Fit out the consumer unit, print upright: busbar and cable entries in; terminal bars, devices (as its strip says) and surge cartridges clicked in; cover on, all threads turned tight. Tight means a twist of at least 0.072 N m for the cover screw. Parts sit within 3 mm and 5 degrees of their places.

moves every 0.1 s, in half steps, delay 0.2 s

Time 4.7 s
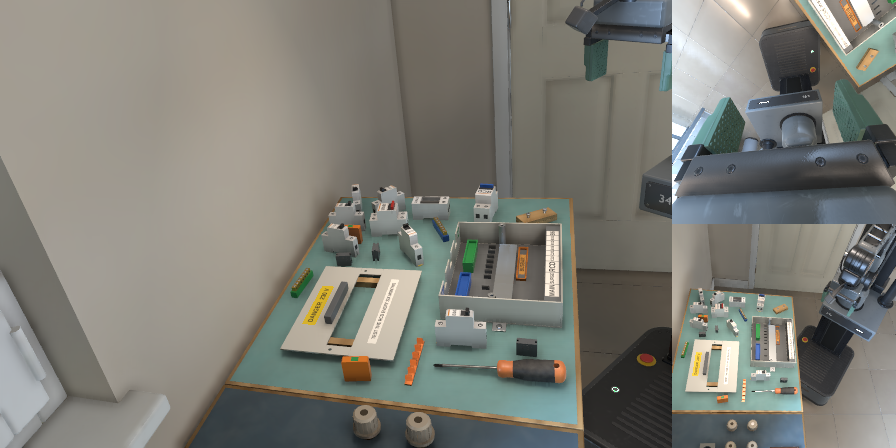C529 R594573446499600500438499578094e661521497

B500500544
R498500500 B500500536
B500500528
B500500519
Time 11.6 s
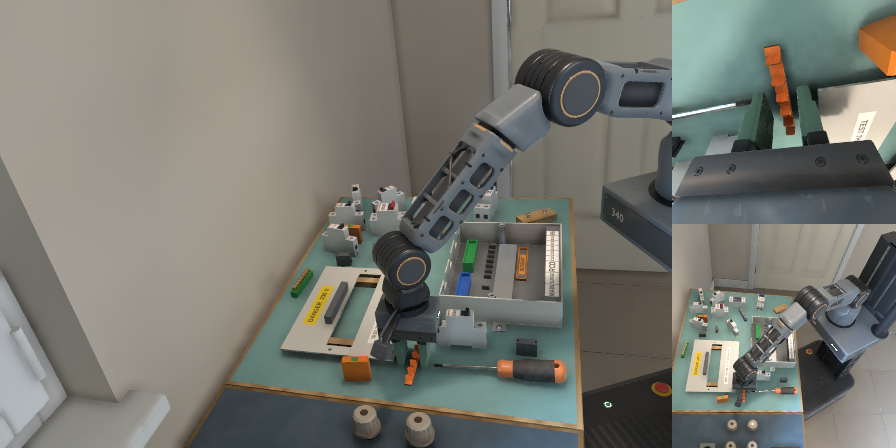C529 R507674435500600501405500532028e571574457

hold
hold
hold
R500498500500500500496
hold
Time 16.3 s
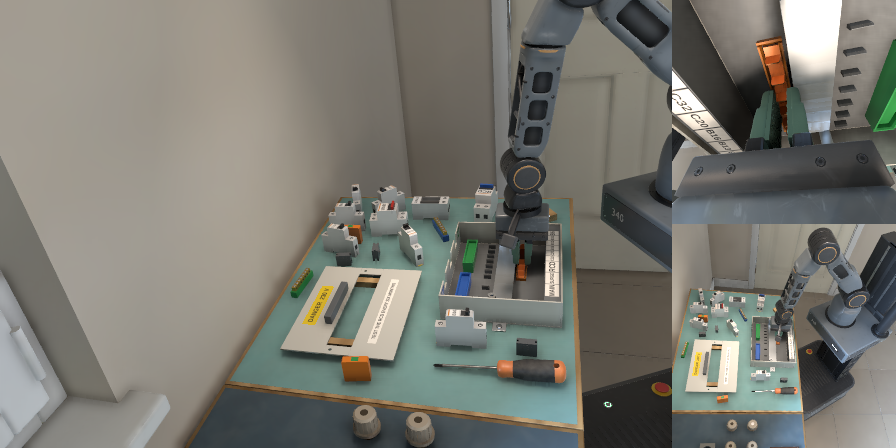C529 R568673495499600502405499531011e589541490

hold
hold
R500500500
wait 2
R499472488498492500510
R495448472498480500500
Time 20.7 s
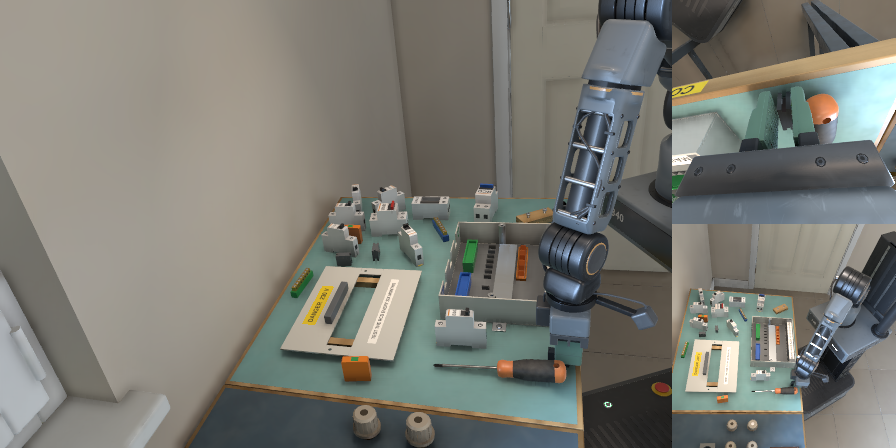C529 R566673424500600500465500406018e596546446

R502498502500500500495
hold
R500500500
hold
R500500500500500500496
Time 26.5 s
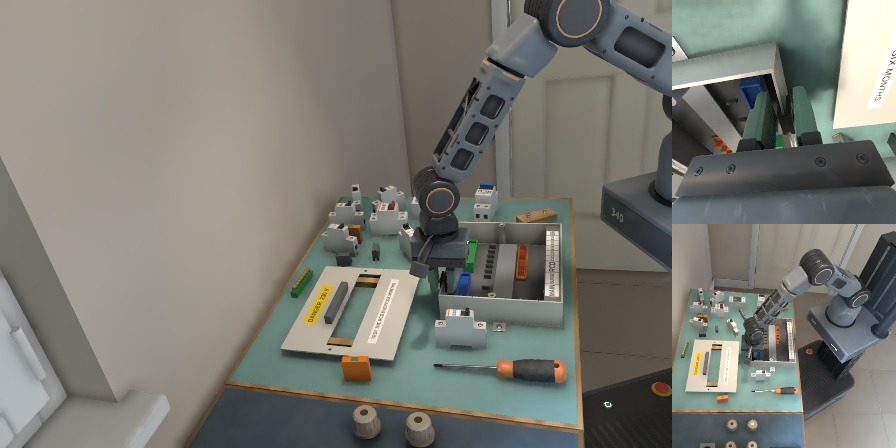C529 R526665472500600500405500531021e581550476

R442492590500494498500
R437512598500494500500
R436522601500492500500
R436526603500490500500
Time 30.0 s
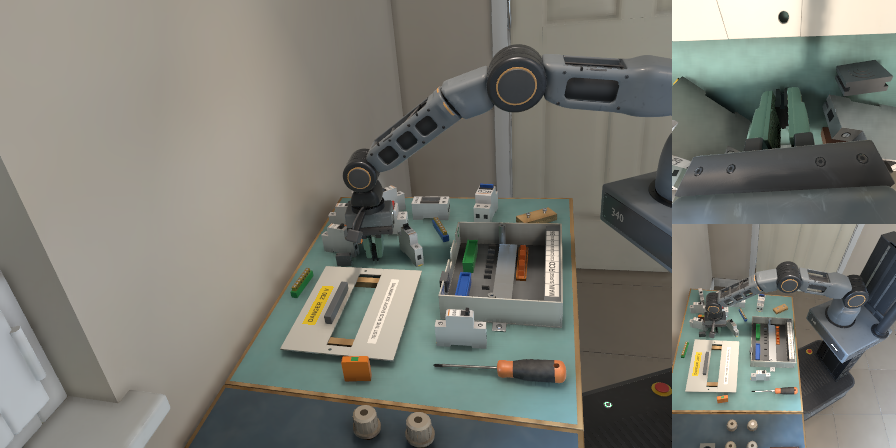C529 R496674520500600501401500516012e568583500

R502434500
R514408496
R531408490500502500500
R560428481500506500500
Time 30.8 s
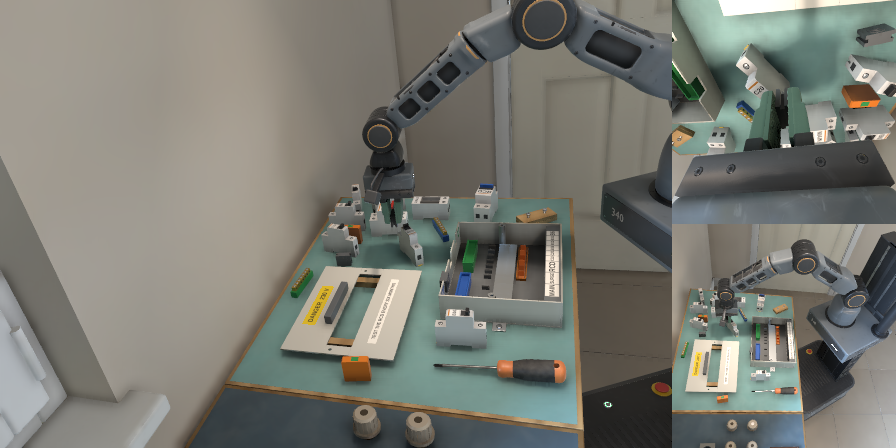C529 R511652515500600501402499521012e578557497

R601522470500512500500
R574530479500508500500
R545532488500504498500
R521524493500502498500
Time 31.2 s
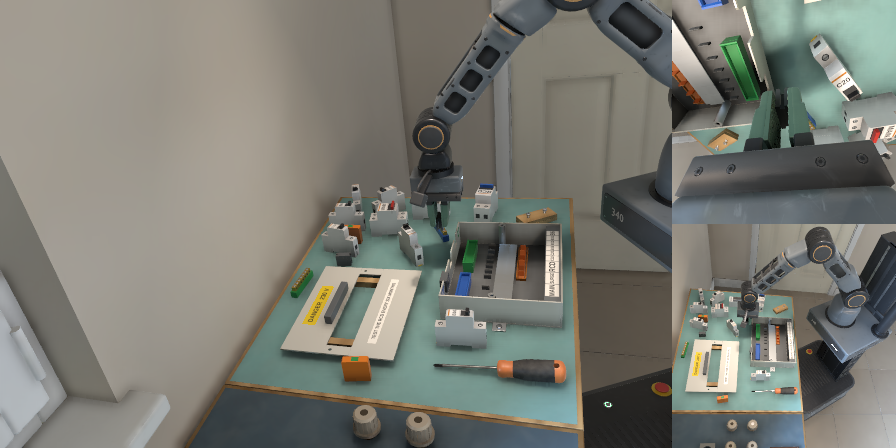C529 R533655509499600500404499530012e588543494

hold
hold
hold
hold
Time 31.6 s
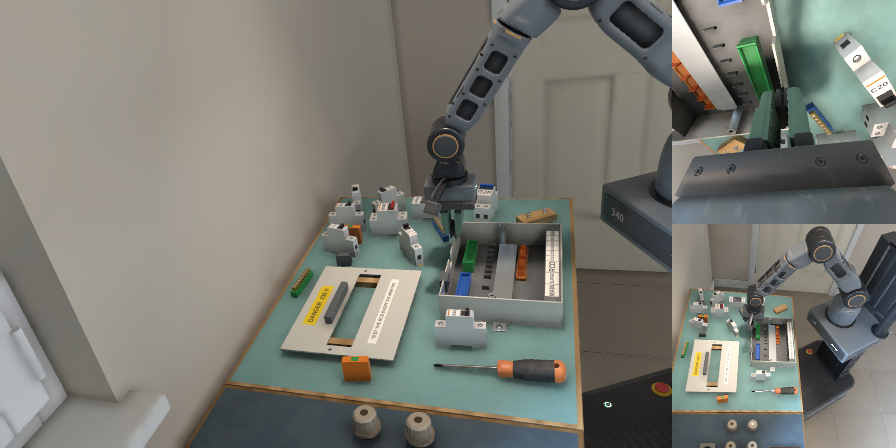C529 R537658507500600500405500531012e589543494

hold
R500504502
R500510502
R500520502
R500528500
R500534500
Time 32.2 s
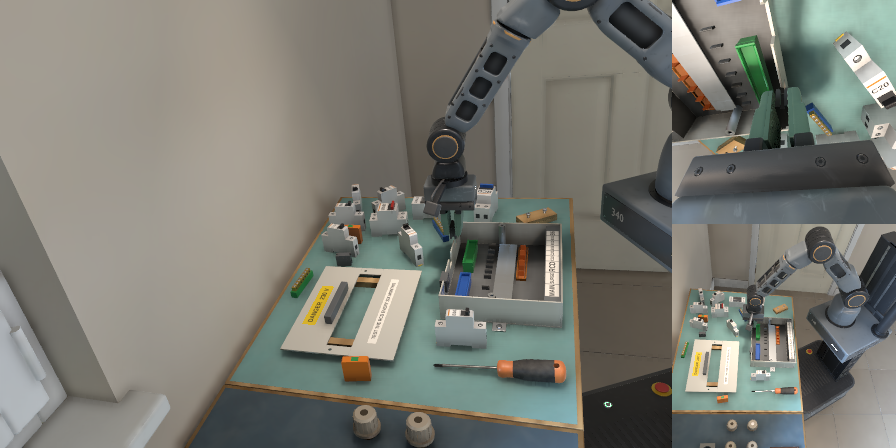C529 R537659508500600500405500531012e588543494

R500532500
R500522500
R500512500
R500508500
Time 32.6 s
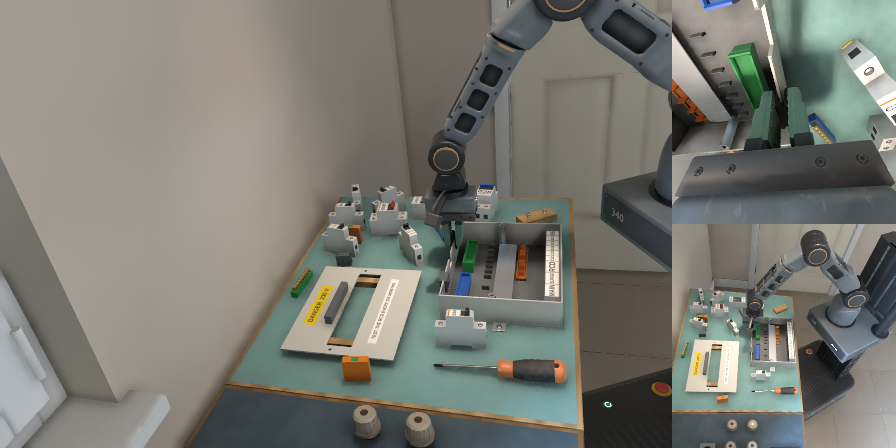C529 R537666508500600500405500531012e585547495

hold
hold
R500508500500500500510
R500508500500500500509
hold
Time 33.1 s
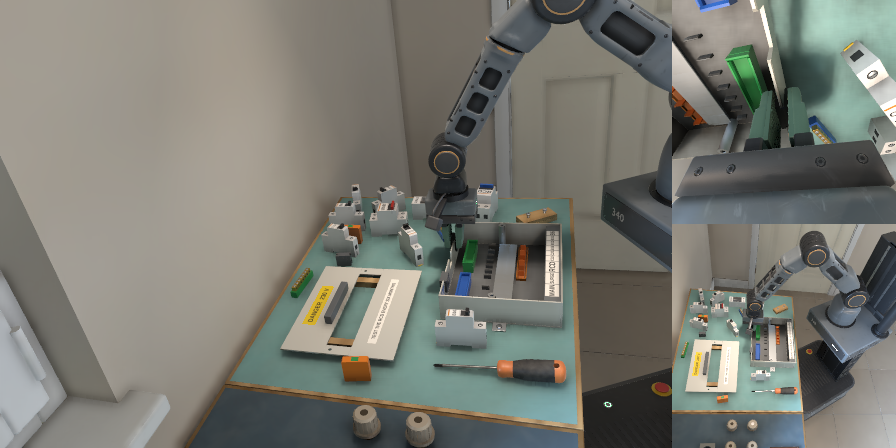C529 R537667508500600501405500531012e584547495

hold
hold
hold
hold
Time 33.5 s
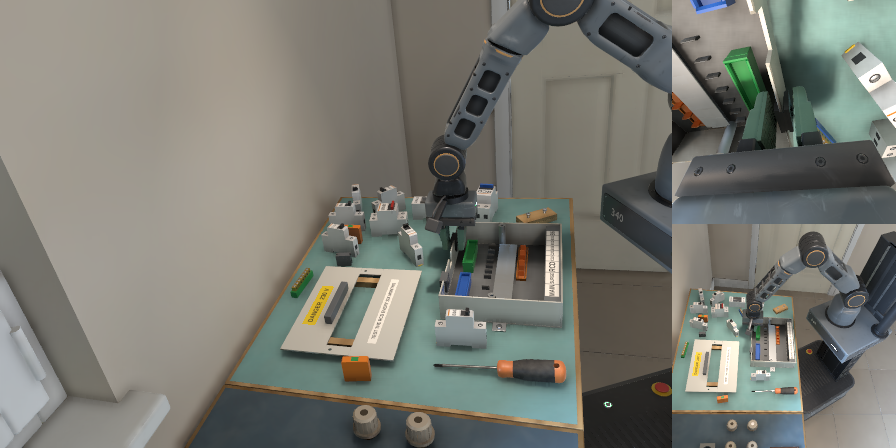C529 R537668508500600501405500531021e584548495

hold
R500468500500502500500
R496440502500508500500
R479438513500532500500
R460454523500556500500
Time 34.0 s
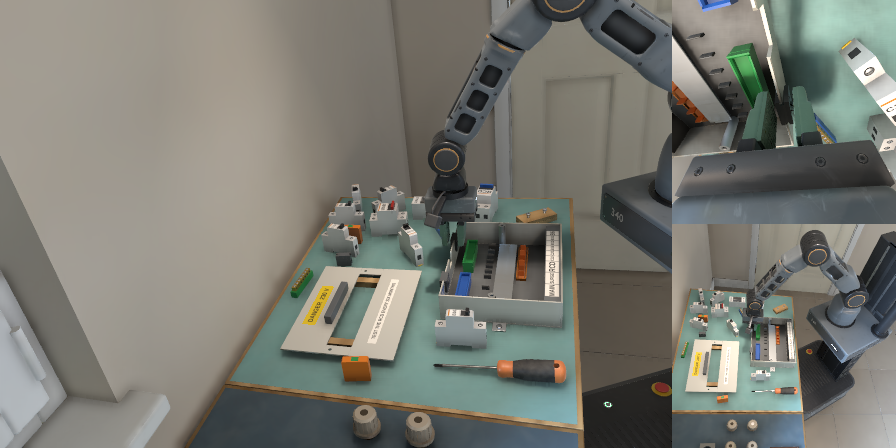C529 R537663508500600501405500532021e585547495

R451472528500568500500
R453486530500570500500
R453494530500570500500
R451498530500570500500
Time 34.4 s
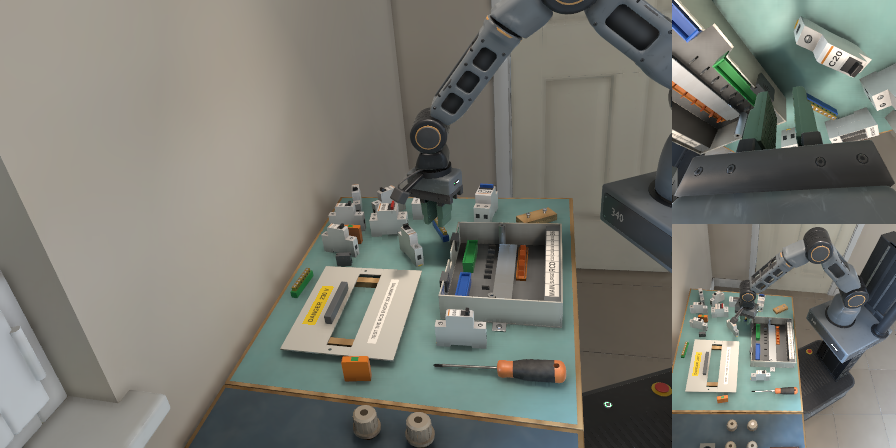C529 R529654512500600501426500567021e588544496

R451502528500572500500
R451504528500572500500
R451506528500570500500
R455506528500566502500
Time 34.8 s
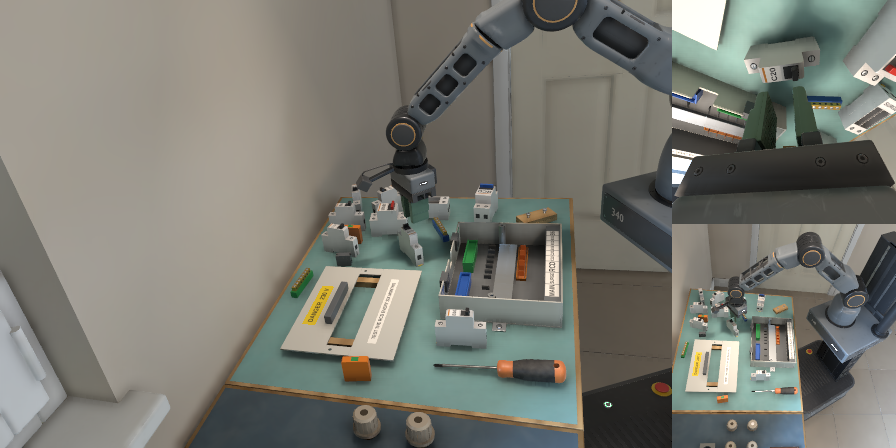C529 R519654519500600500469500595021e583551499

R464506522500554502500
R474506515500538500500
R485504508500522500500
hold
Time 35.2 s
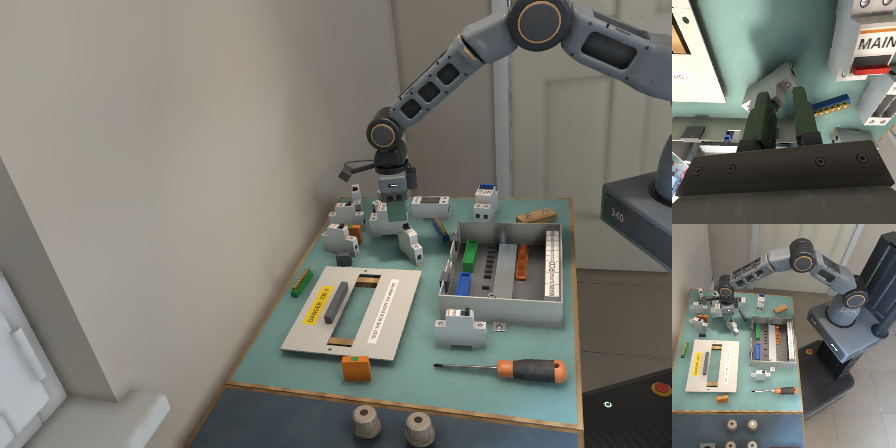C529 R510655524500600500513500599021e578559502

hold
hold
B501500500
B509500500
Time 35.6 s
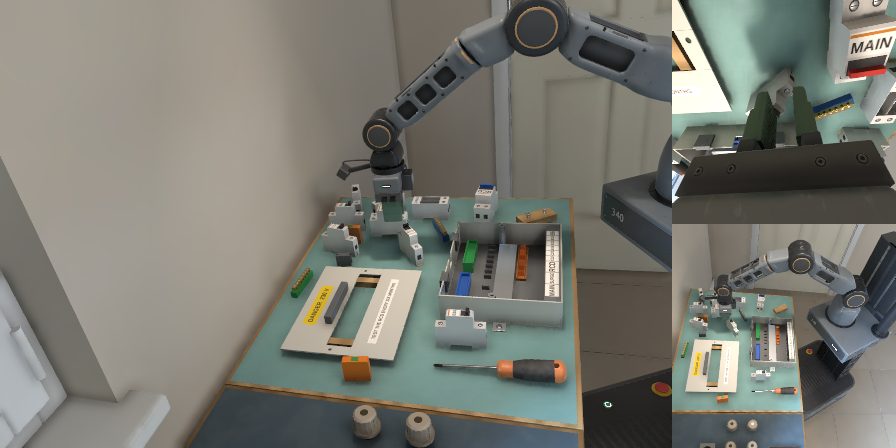C529 R509656525500600500519500598021e577561502

B524500500
B539500500
B549500500
B553500500
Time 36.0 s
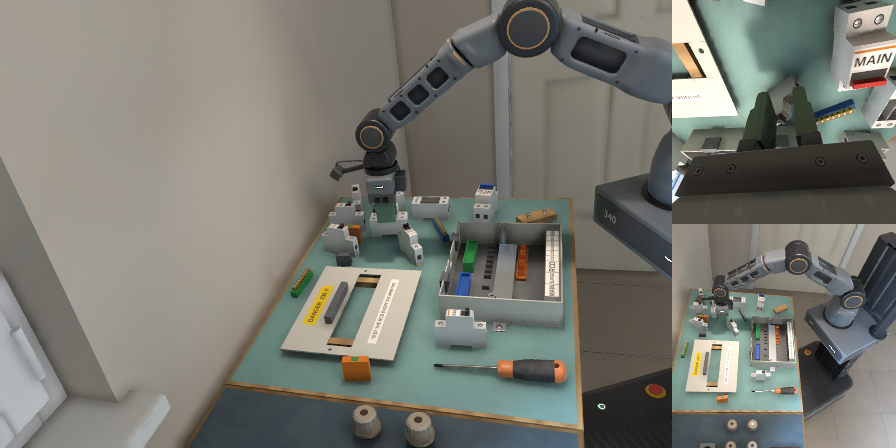C529 R503656524500600500519500598021e573560501

B550500500
B540500500
B526500500
hold
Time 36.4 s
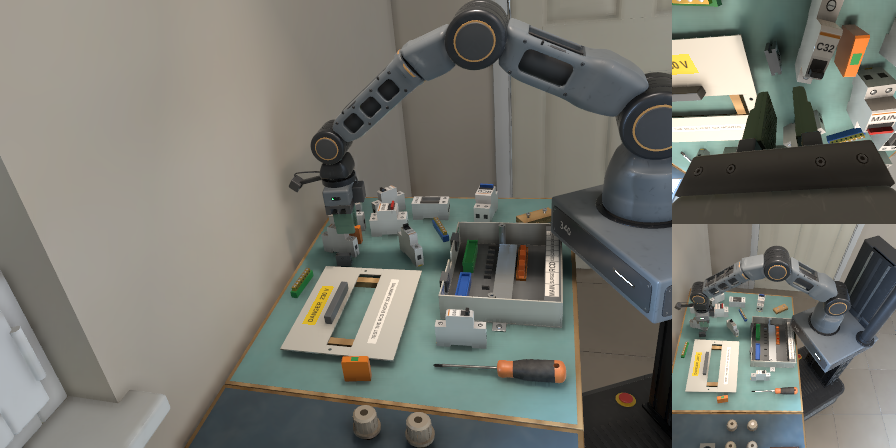C529 R481656519500600500519500598021e552561497

hold
hold
hold
hold
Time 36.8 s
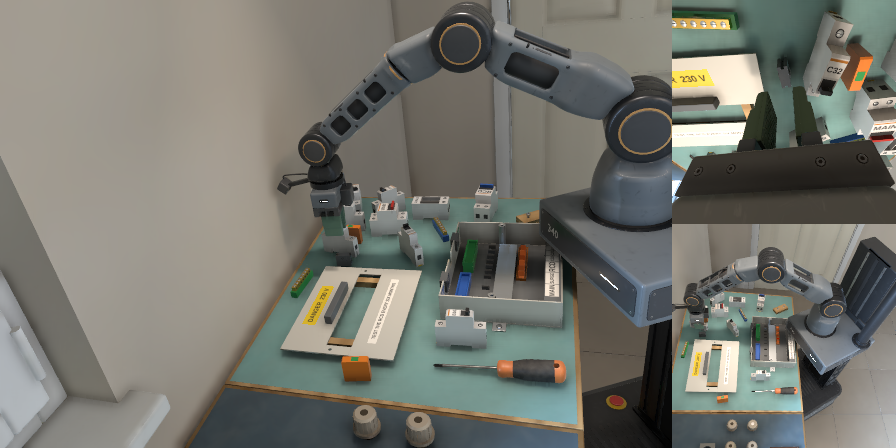C529 R478656519500600500519500598021e545561496

hold
hold
R500538500500498500500
R500574500
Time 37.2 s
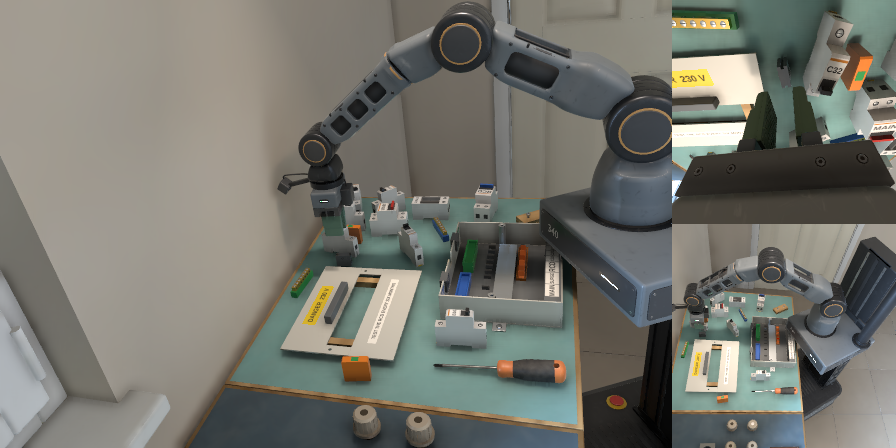C529 R477656518500600500519500598021e545561496

R498588500500498500500
R498572500500498500500
R500542500500498500500
hold
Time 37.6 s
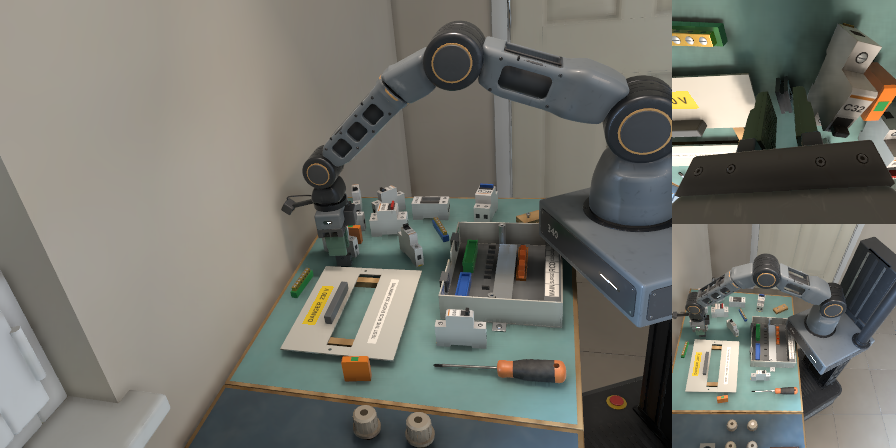C529 R477670519500600500518500598021e542568497

hold
R500498500500500500495
hold
hold
hold
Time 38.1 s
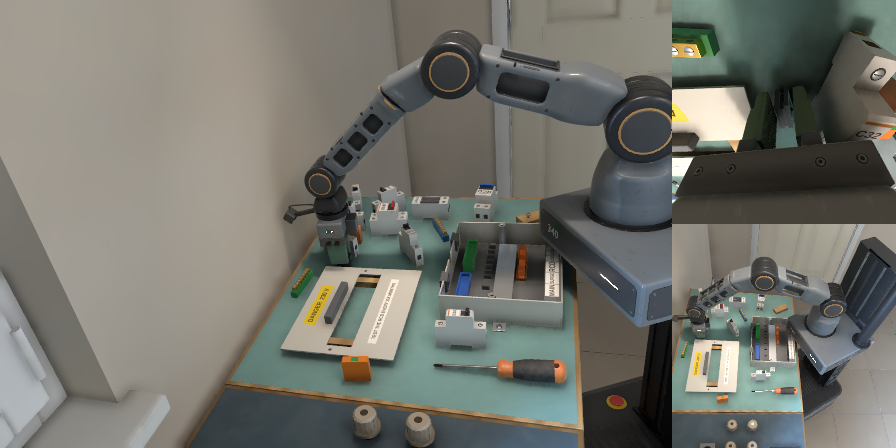C529 R477673519500600500517500599021e541571497

R500500500500500500495
hold
R500500500500500500496
hold
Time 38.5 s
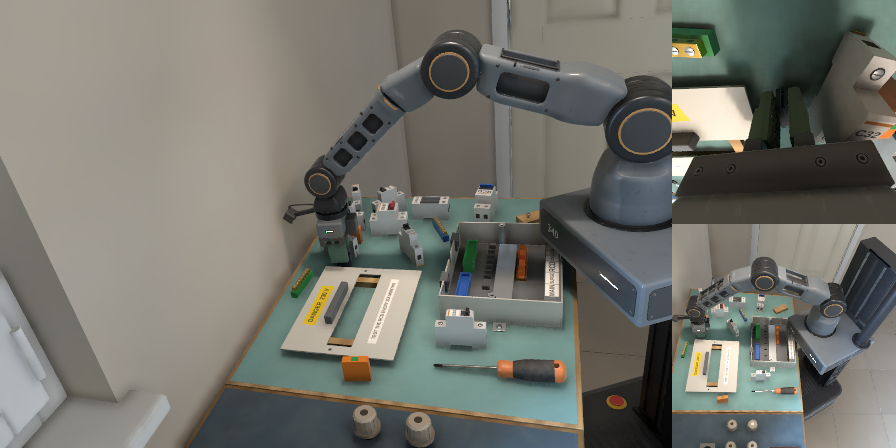C529 R477673519500600500517500599013e541571497

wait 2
R500466498
R505436495500496500500
R536428481500474500500
R571444467500450500500
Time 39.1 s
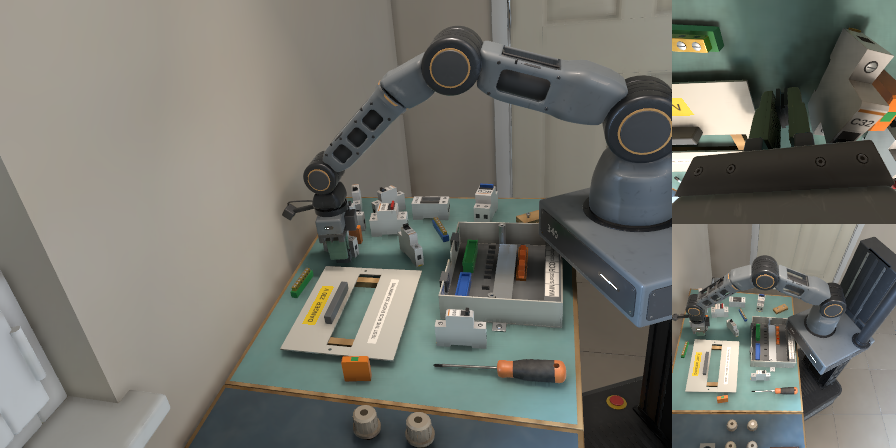C529 R477669518500600500517500599012e541570497

R589458455500434500500
R599472450500428498500
R601484451500428498500
R601488451498426498500
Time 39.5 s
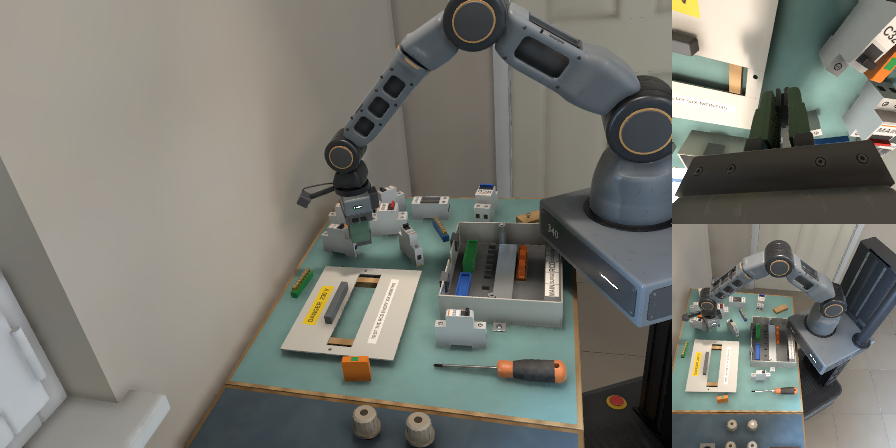C529 R492658511499600501479499598012e550552493

R601490449498424498500
R599492450500424500500
R597498454500426500500
R591504457500432498500
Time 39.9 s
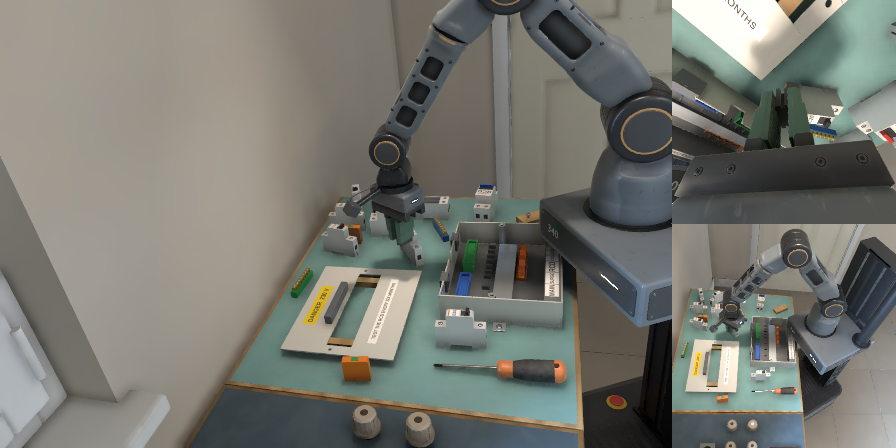C529 R513655500500600500431500573012e561539488

R568514465500446498500
R544522479500464500500
R521516489500482500500
hold
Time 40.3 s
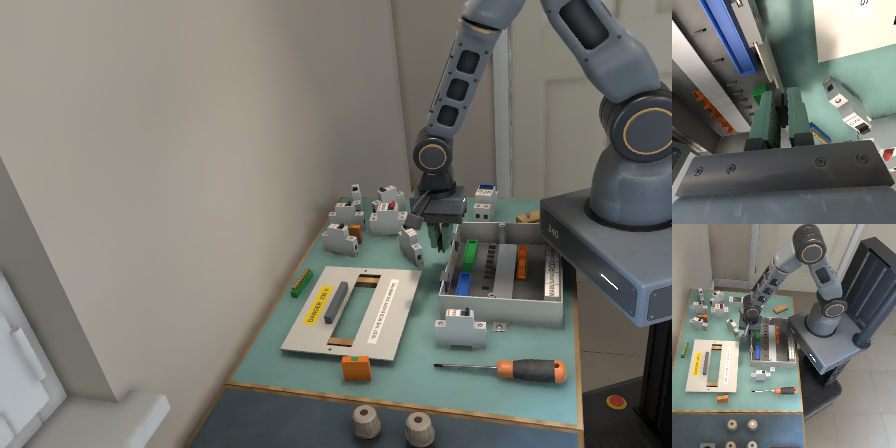C529 R530657492500600500406500535012e570532483

R500500500
hold
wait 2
R500504498
R502512498
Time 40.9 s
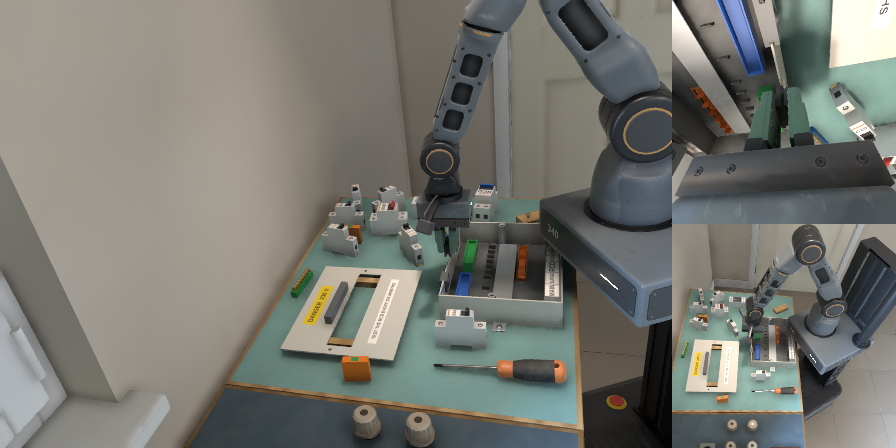C529 R532658491500600500405500531012e569533483

R502522498
R500528500
R500532500
R500530500
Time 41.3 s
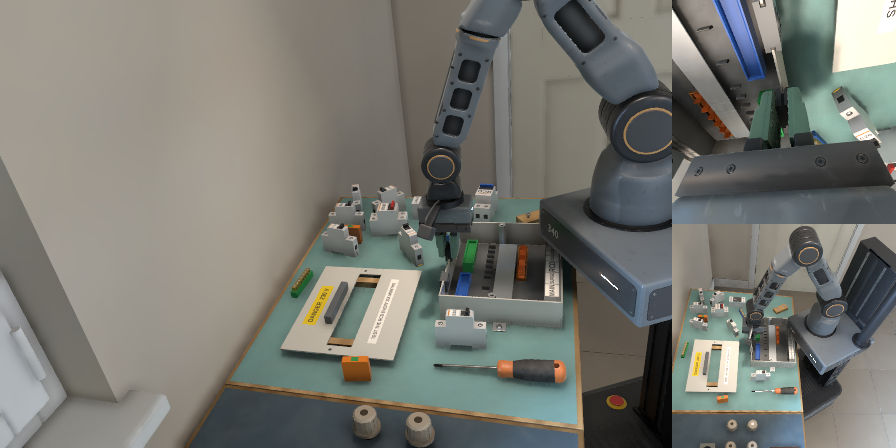C529 R532661491500600500405500531012e567534483

R500522500
R500514500
hold
hold
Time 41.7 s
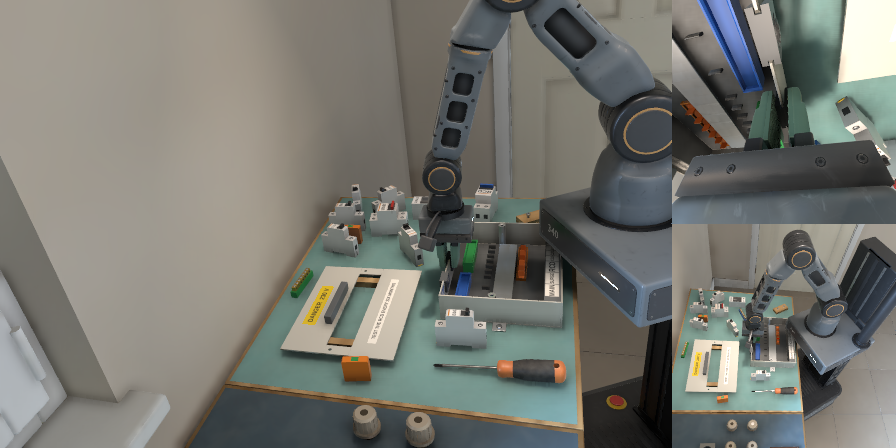C529 R532666491500600500405500531012e562538484

R500510500500500500510
R500510500500500500509
hold
hold
hold
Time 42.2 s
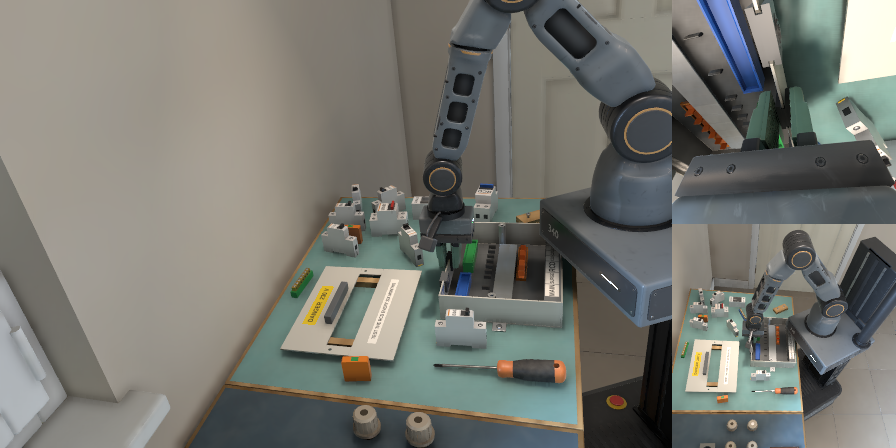C529 R532667491500600500405500531020e562538484

hold
hold
hold
R500460500
R499426508500498500508
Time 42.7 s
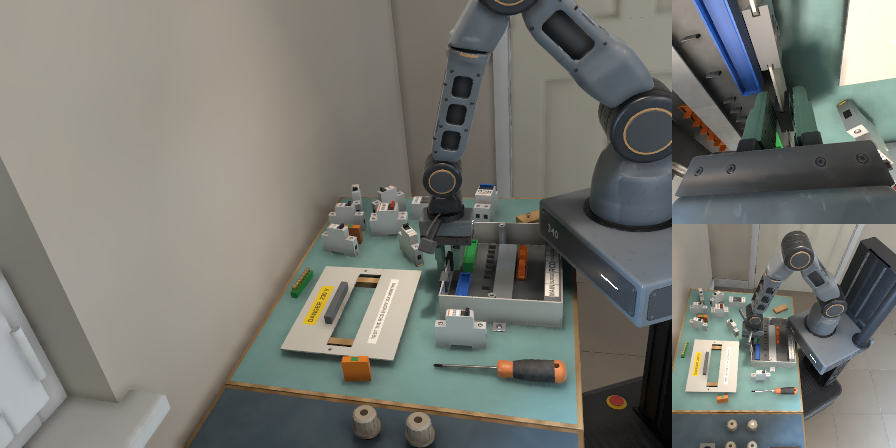C529 R532668491500600500405500531021e561538484

R502432548498488500500
R505466592498478498500
R505496622500470498500
R508516628500464500500
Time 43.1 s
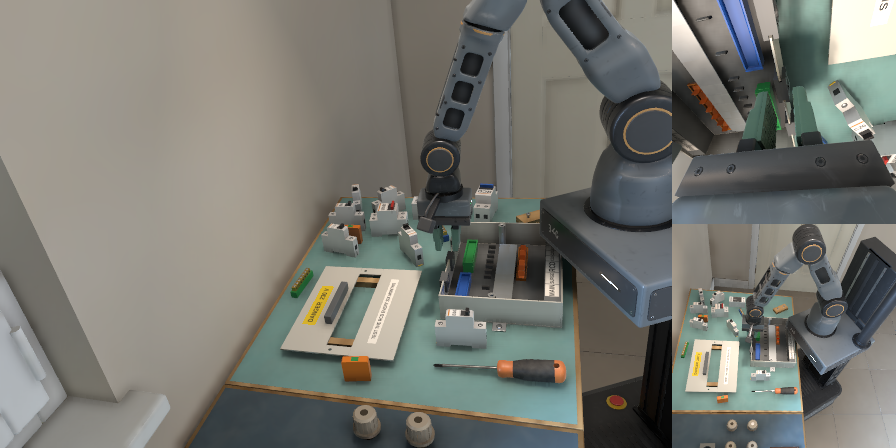C529 R532657494500600500404500527021e570532485

R507528626500462500500
R507536624502462500500
R506542596502468500500
R504540566502476502500
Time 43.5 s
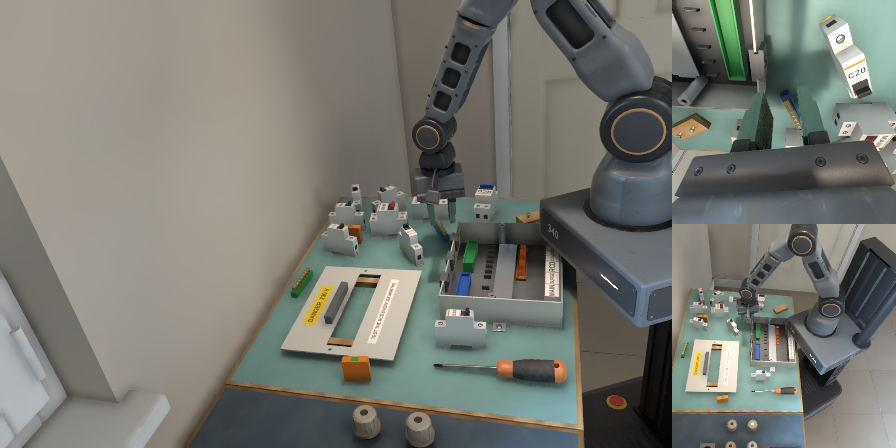C529 R533659521500600499400500503029e570536499

R500526534
R499510512500496500500
hold
hold
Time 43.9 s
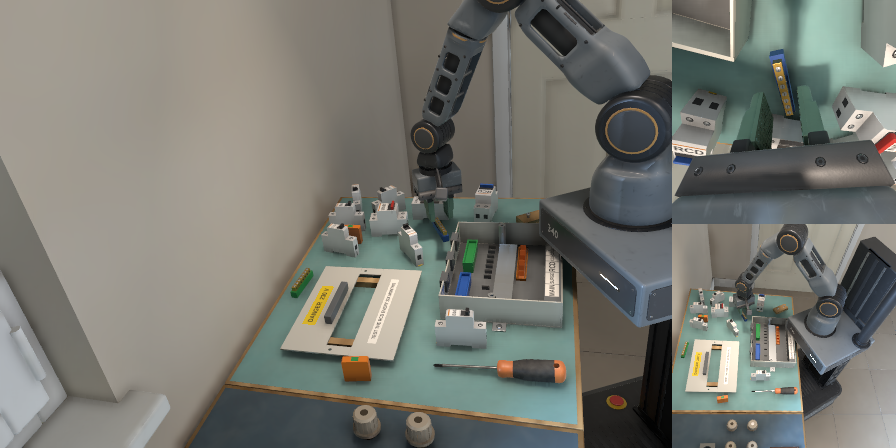C529 R534666536500600500401500486029e568543509

R502526500502500500500
R500548500
R500538500500498500471
hold
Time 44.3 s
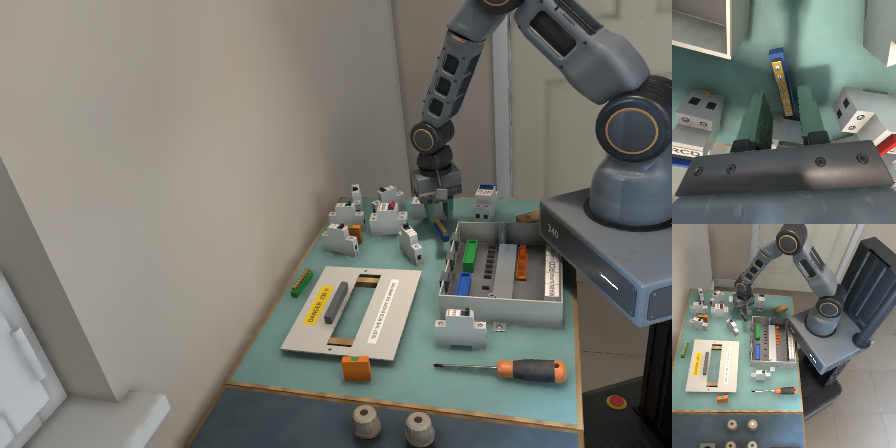C529 R534668536500600500401500485029e567544510

R500500500500500500500
R500500500
hold
hold
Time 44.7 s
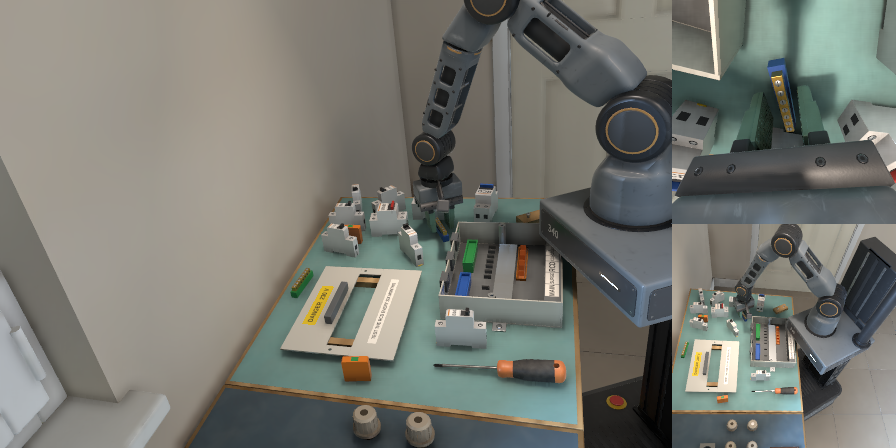C529 R534673536500600500401500485026e564547512

hold
hold
hold
hold
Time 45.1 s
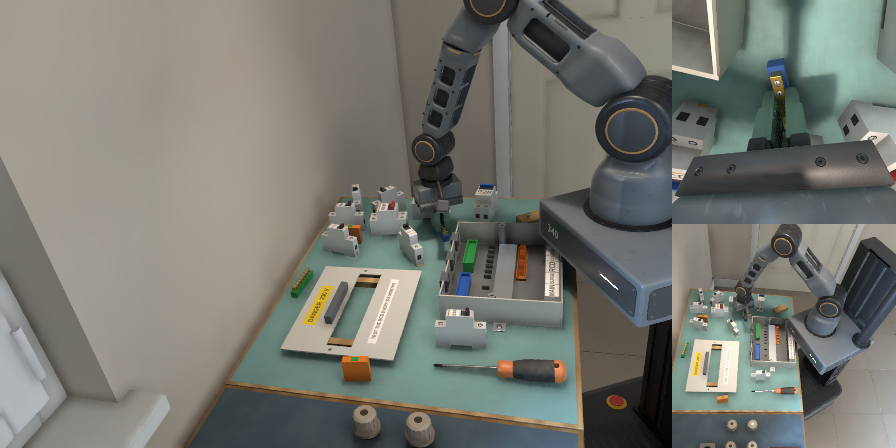C529 R534673536500600500401500485008e564548512

R500462498
R499426490500504500500
R502420449500516500500
R502438405500526500500
R501460377500532498500
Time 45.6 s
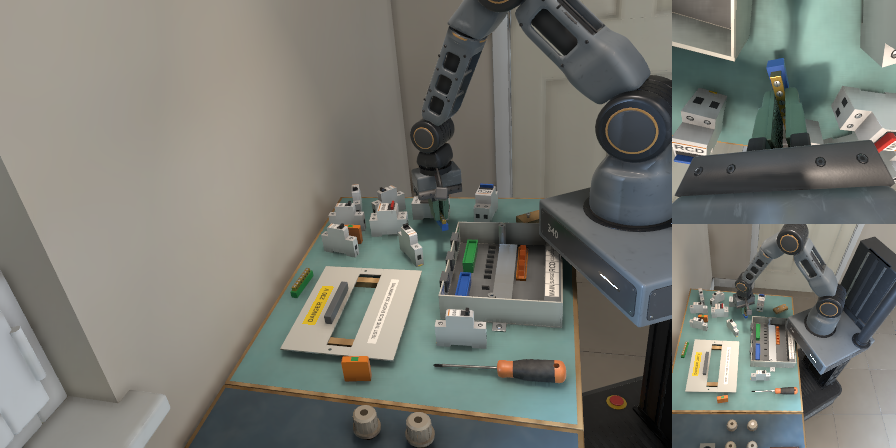C529 R534663534500600500401500487008e568542508

R502476369500534498500
R504490367500532500500
R504498367498528500500
R502506369498524500500
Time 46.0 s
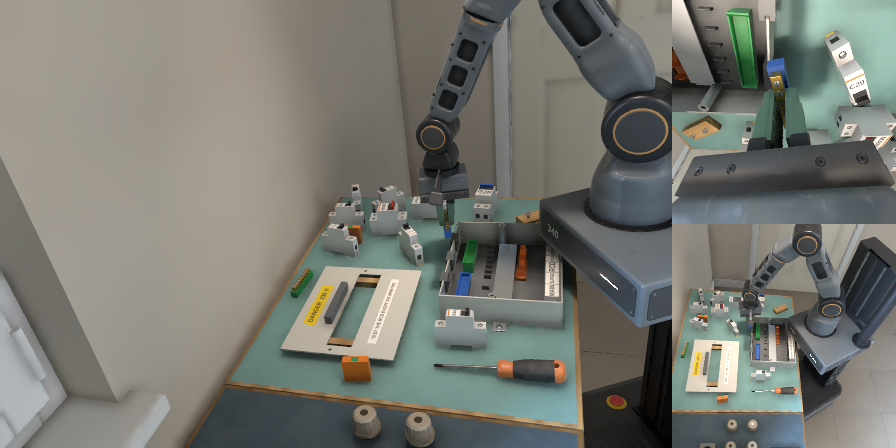C529 R535655508501600501401501511008e573533493

R503512375498522500500
R502524401498516500500
R502530433498512500500
R500522468
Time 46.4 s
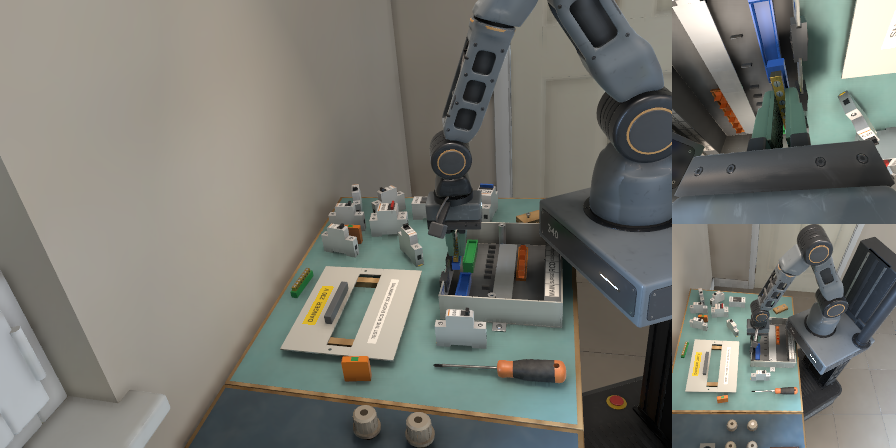C529 R535657482500600500404500527008e572530479

R501510488500502500500
hold
hold
R498520502
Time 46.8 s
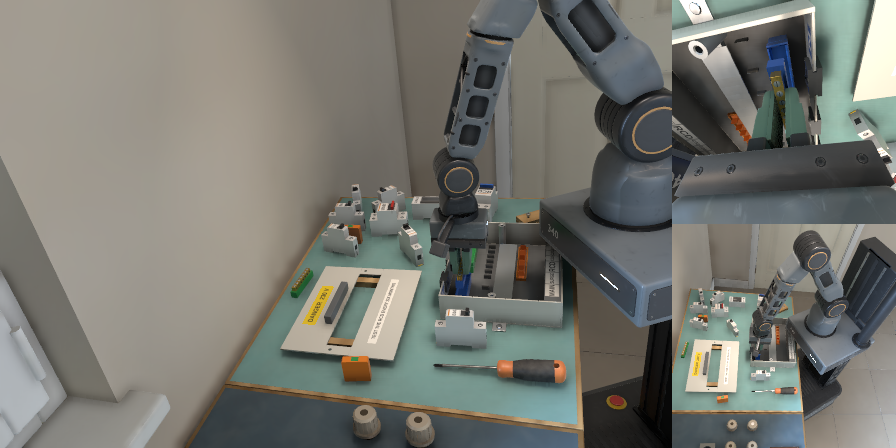C529 R535661475500600500405500531008e569533475

R498538502
R498538500
R498524500500498500500
R500516500
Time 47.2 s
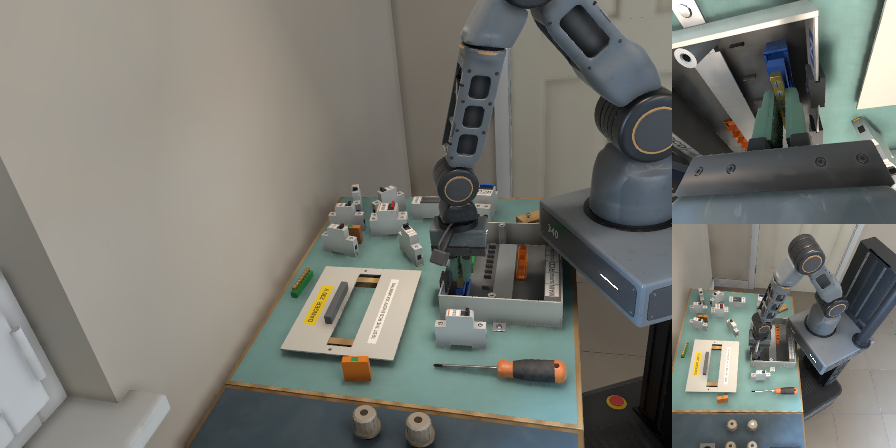C529 R535666476500600500405500531008e565535475

R500514500
R500520500
R498522502
R498524502
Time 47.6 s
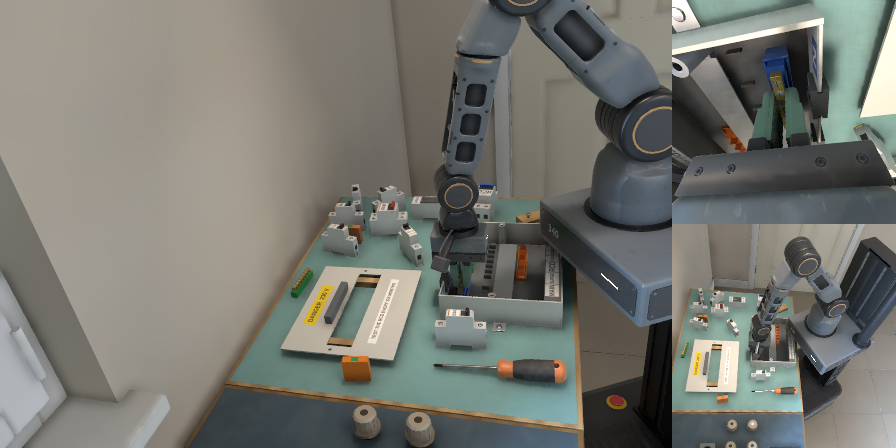C529 R535668475500600499405500530008e561538475

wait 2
R500510502
R500498502
R500494502
hold
